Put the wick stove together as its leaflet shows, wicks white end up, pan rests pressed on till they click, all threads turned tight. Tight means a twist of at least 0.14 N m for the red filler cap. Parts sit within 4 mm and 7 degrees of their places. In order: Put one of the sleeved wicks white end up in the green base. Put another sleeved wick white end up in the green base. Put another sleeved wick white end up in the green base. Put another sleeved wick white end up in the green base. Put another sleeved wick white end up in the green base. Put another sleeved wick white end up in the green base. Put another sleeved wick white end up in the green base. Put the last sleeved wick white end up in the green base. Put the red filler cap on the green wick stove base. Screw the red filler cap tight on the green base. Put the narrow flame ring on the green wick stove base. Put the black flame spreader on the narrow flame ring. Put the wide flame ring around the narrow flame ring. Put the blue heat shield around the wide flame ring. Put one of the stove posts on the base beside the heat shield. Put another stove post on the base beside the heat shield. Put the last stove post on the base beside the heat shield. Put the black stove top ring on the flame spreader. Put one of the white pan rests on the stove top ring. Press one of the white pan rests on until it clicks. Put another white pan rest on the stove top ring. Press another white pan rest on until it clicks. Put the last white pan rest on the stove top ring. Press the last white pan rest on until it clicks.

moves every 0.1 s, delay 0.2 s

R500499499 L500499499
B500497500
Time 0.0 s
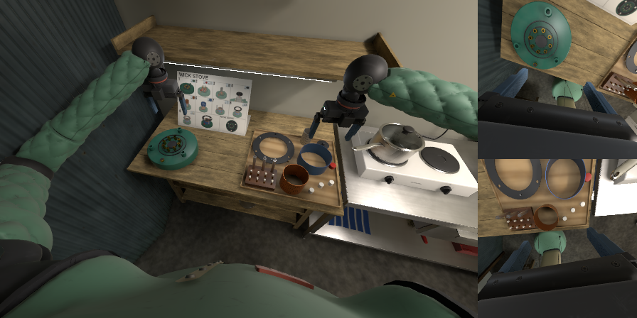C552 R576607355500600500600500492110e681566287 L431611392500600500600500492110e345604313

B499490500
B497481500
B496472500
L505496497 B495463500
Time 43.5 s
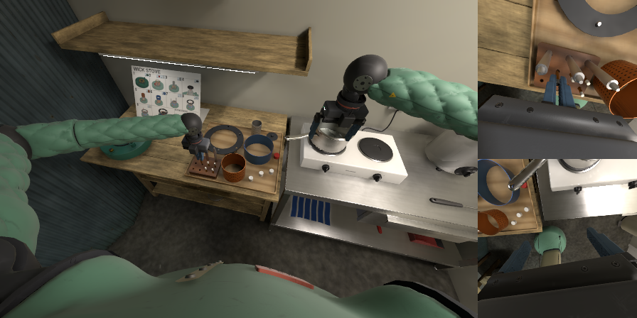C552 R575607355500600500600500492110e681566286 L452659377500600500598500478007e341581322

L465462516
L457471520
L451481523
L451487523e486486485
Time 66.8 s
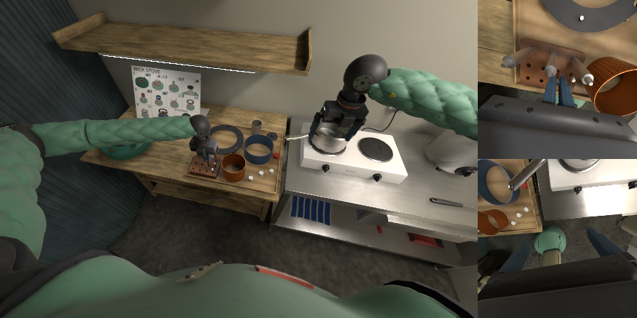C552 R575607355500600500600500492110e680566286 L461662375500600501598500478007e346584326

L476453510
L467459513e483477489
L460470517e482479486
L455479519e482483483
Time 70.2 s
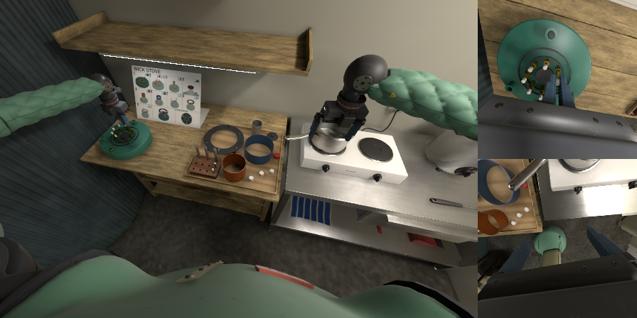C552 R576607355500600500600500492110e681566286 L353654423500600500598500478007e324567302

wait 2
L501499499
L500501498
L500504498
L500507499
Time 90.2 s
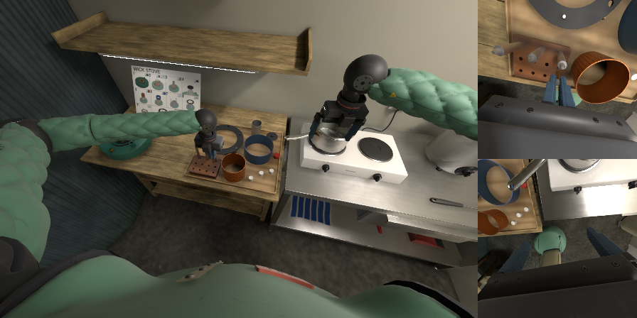C552 R575607355500600500600500492110e680566286 L466651374500600500598500478007e348581329

L456471515e477480482
L451481517e477484479
L448488519e477487477
L448494519e480490478
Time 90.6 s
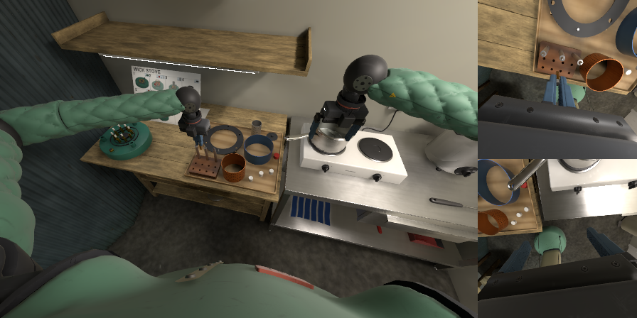C552 R575607355500600500600500492110e680566287 L451639379500600500598500478007e337572320

L448497518e482490479
L448498518
L448498518
L447497519
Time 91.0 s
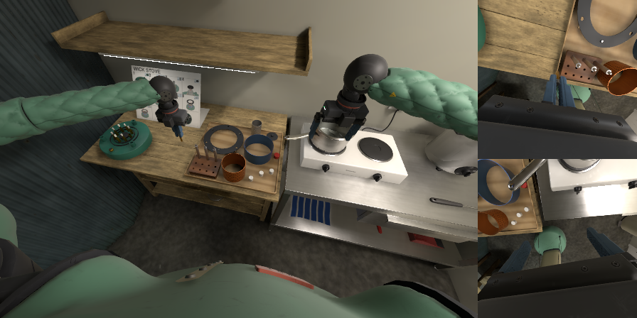C552 R576607355500600500600500492110e681566287 L426636388501600500598499478007e328566309

L448497519
L448497519
L448497518e494493491
L449497519
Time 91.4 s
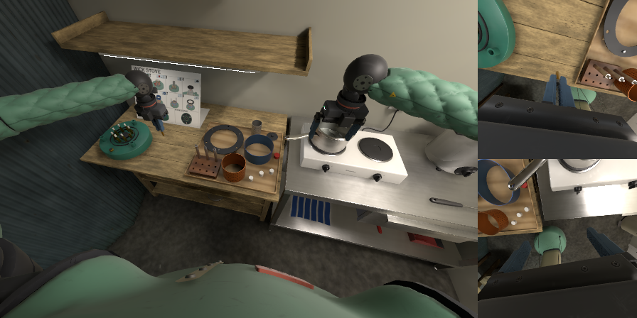C552 R576607355500600500600500492110e681566287 L406636396501600500598499478007e322564300

L448497519
L449497518
L449499518
L450504518
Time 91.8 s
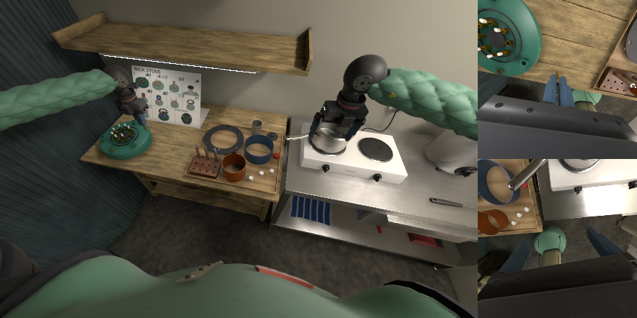C552 R576607355500600500600500492110e681566287 L384636404501600500598499478007e319561295

L453512518e503502505
L456519516501500501500
L467528513
L479535507
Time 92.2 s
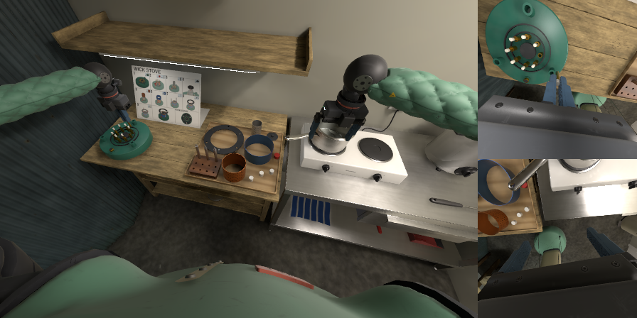C552 R576607355500600500600500492110e681566287 L360641413501600500598499478007e319561295

L491529503
L498517500
L501507498
hold
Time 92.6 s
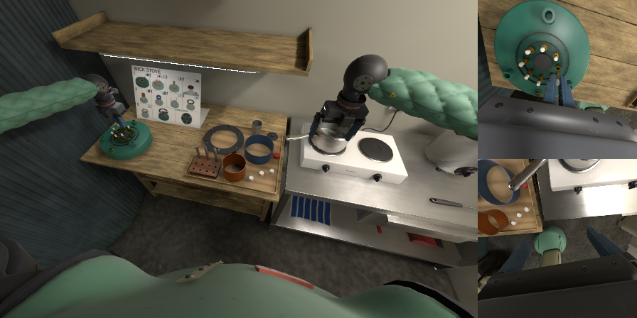C552 R576607355500600500600500492110e681566286 L354653415500600500598500478007e321565296

hold
hold
hold
hold
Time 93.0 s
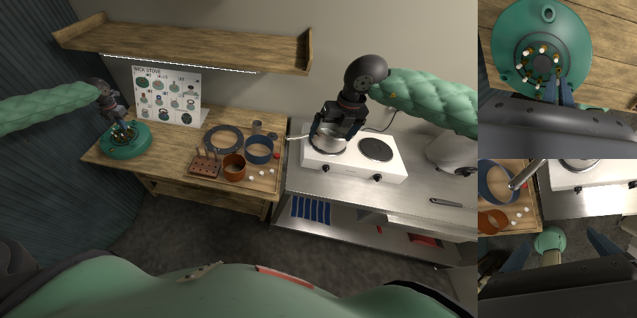C552 R576607355500600500600500492110e681566287 L354654415500600500598500478007e321566296

L502497499
L503497499
hold
hold
hold
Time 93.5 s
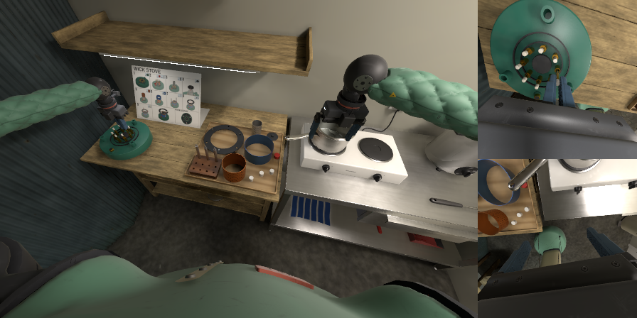C552 R576607355500600500600500492110e681566286 L354654415500600500598500478007e321566296

L501502499
L501507499
L501511499
L501511499
L501510499
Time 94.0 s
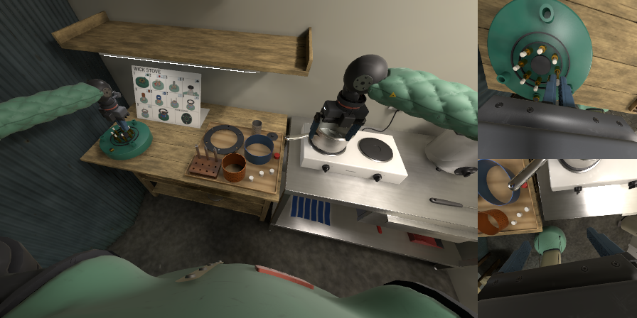C552 R576607355500600500600500492110e681566287 L354657415500600500598500478007e321567297

L501508499
L501504499
hold
hold
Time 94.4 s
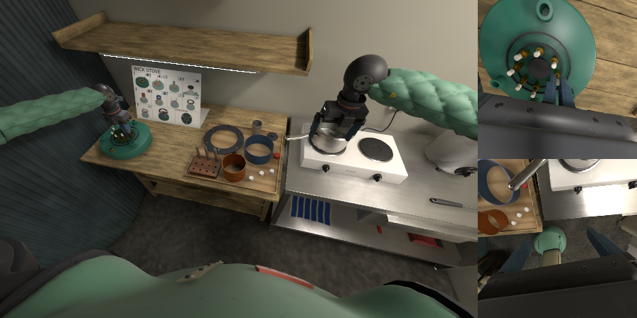C552 R576607355500600500600500492110e681566286 L354662415500600500598500478007e322569298

L500498499500500500511
hold
hold
hold
hold
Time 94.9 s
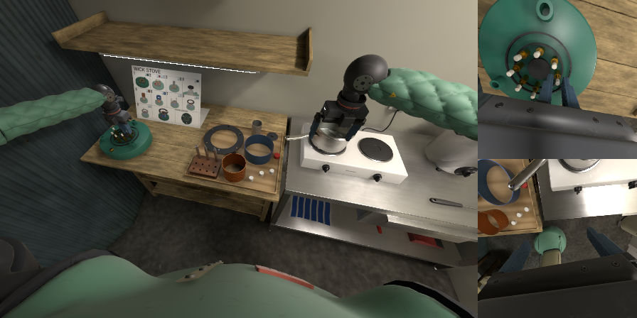C552 R576607355500600500600500492110e681566286 L354662415500600500598500478018e322569298

hold
hold
hold
hold
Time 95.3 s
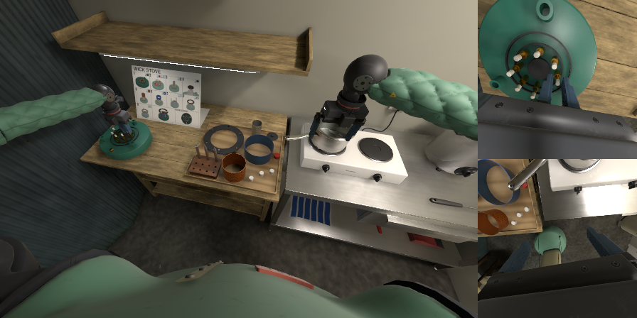C552 R576607355500600500600500492110e681566286 L354662415500600500598500478018e322569298

hold
hold
hold
hold
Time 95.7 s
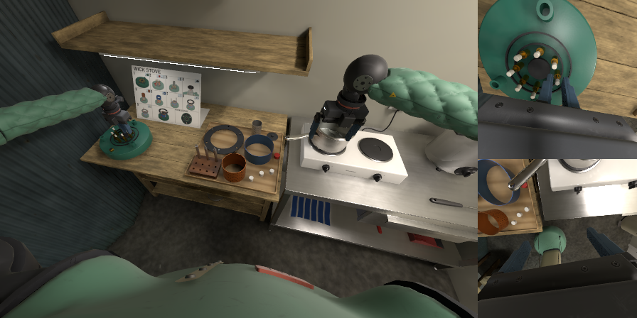C552 R576607355500600500600500492110e681566286 L354662415500600500598500478018e322569298

hold
hold
hold
L502491499500501500525
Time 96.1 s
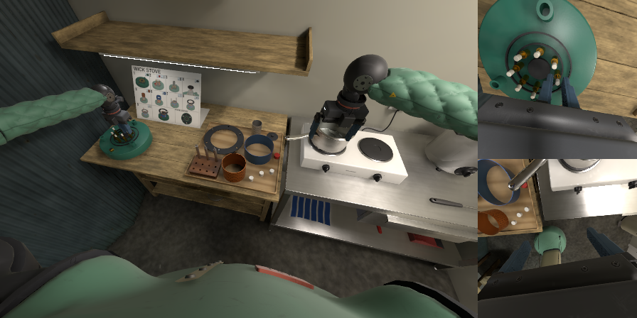C552 R576607355500600500600500492110e681566286 L354662415500600500598500478018e322569298

L503483499
L507471498501502500500e500491503
L514463496501503500500
L526462496501503500500
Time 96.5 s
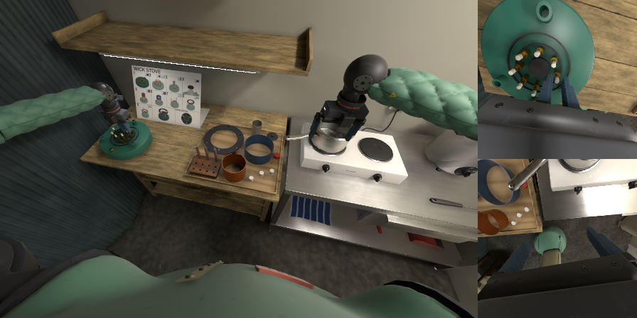C552 R576607355500600500600500492110e681566286 L356656415500600501597500476018e321566296

L537469495501503500500
L536481495501505499500
L532490496501508498500
L532496496501512496500
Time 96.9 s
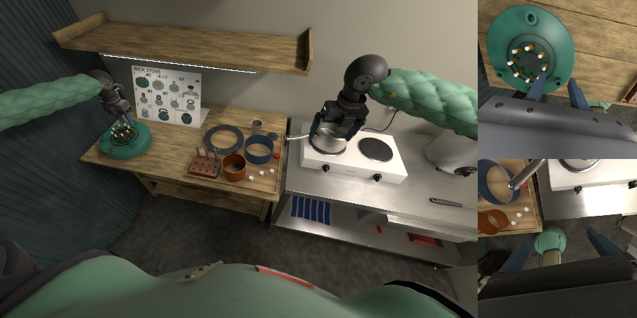C552 R576607355500600500600500492110e681566287 L368643414501600502596500471043e321563297

L538498495502516496500e507503512
L546500494503516496500
L553502493502514496500
L555504492502512496500
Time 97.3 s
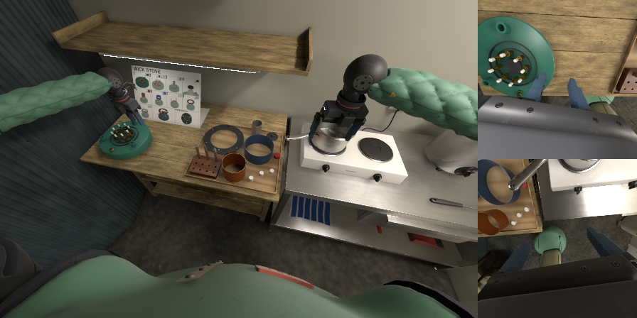C552 R576607355500600500600500492110e681566287 L382643413506600504589497454043e322564299

L557505492502513497500
L554505492502512497500e517511524
L556505493502512497500e518510525
L555504493502512497500e519511525
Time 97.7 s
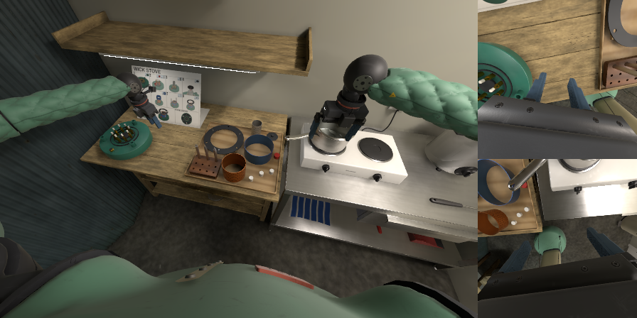C552 R576607355500600500600500492110e681566287 L405645410511599505578494438043e327568306

L555505492502512496500e521515525
L555505492502512496500e522515525
L554504492502512497500e524515526
L555504492502512497500e527515528
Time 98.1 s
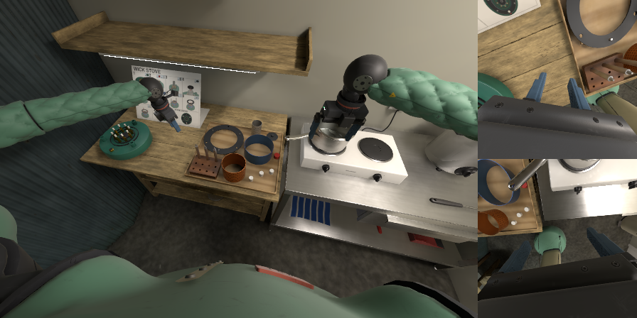C552 R575607355500600500600500492110e681566287 L428648407517598506565493425043e333573315

L554505492502512497500e527514527
L555505492502513496500e529514527
L555505492502512496500
L555505492502512497500
